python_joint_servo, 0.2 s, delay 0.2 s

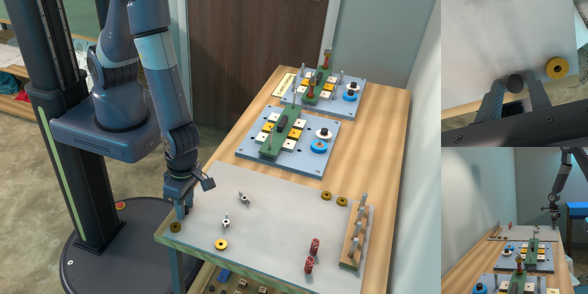R joints 30 45 113 -1 22 -28, 350 -172 802, 0 -1 -100, -2 -100 1, 34. Torso joints 516. Base. Camera 697 -754 1531, -31 72 -62, 92 40 1
arm.servo_j([0.528, 0.789, 1.965, -0.024, 0.385, -0.487])
arm.gripper.move(0.034)
torso.move(0.516)
base.move(0.000, 0.000, 0.000)

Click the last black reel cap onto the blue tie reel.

arm.servo_j([0.534, 0.787, 1.969, -0.006, 0.379, -0.510])
arm.gripper.move(0.002)
